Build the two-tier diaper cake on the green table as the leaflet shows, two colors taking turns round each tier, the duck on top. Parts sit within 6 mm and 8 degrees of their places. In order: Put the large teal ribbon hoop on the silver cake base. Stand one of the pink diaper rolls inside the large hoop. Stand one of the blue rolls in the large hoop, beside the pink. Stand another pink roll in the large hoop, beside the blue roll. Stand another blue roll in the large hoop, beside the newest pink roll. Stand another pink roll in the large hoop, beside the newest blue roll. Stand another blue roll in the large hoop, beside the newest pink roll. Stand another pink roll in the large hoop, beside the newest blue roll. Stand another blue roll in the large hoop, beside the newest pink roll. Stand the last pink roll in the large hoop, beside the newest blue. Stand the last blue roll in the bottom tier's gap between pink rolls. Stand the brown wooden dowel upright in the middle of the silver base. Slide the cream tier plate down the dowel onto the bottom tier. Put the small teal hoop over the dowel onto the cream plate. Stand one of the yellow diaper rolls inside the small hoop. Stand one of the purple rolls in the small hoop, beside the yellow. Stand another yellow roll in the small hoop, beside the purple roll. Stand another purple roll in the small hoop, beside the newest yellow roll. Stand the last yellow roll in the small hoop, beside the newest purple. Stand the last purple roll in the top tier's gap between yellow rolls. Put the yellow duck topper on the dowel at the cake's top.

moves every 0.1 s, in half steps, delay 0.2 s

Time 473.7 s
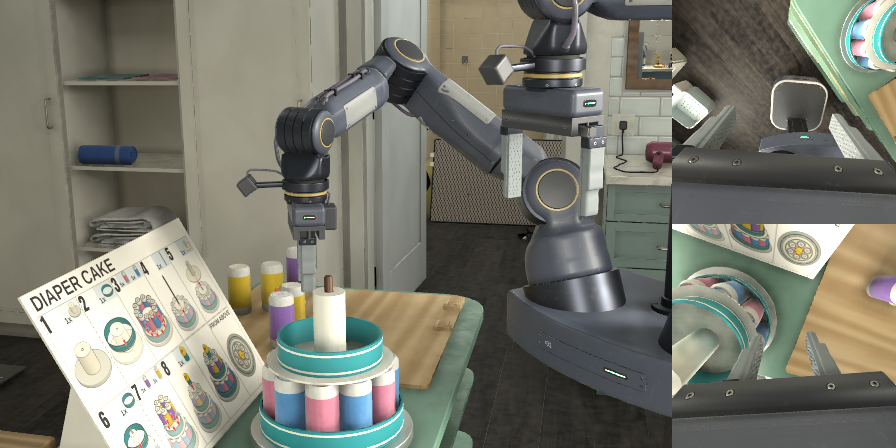C514 R482603574497600500490500599059e526526638 L557557490500600500450500586110e635498499

R461506603501512506500e529496547
R462506605501512506500e527496543
R461506603501512506500e525500537
R460506606501514506500e520502533
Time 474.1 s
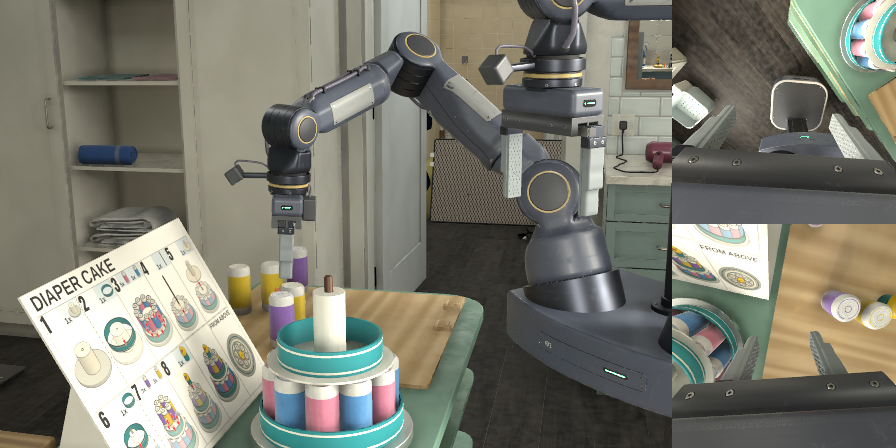C514 R473605596493600500499500600059e532525649 L557557490500600500450500586110e635498499

R460504604501514506500e517506530
R461504603502512506500e512510528
R462506605502512506500
R460506606501512506500
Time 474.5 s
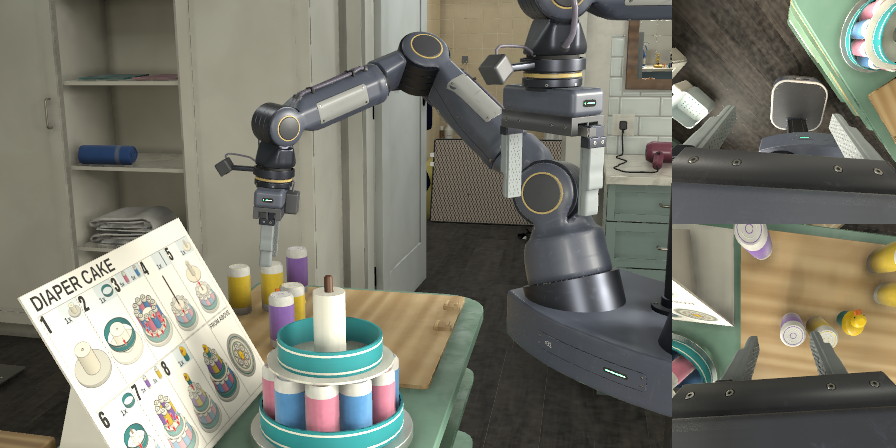C514 R464606619489599501509500600059e536527656 L557557490500600500450500586110e635499499

R461504603501512506500
R462506605502514506500e498526525
R462508601502512506500e493532525
R465510596502510504500e489534520
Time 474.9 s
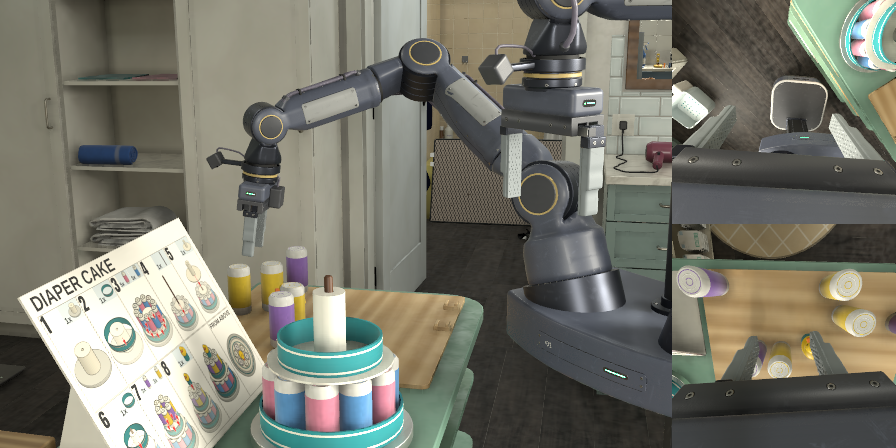C514 R455608642485599502518500598059e537531661 L557557490500600500450500586110e635499499

R468514588502508504500e486536517
R478518560
R488518538501502502500
R496510515
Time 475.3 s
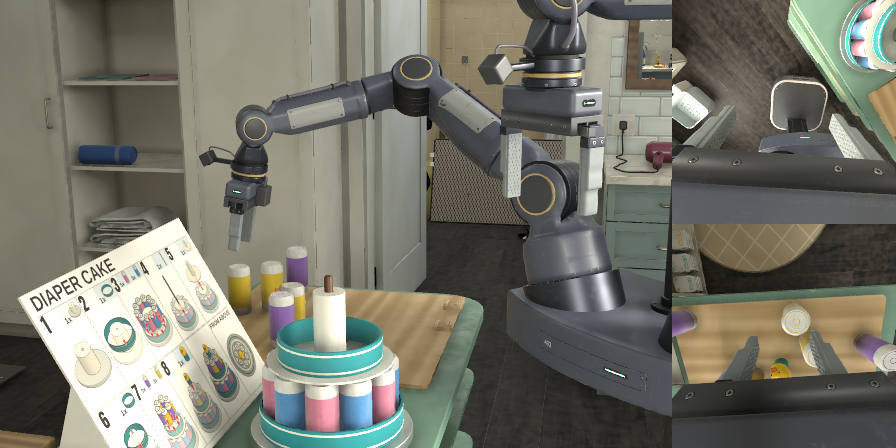C514 R448612660484599504524500597059e534538665 L556557490500600500450500586110e635498499

hold
R502496499
hold
hold
hold
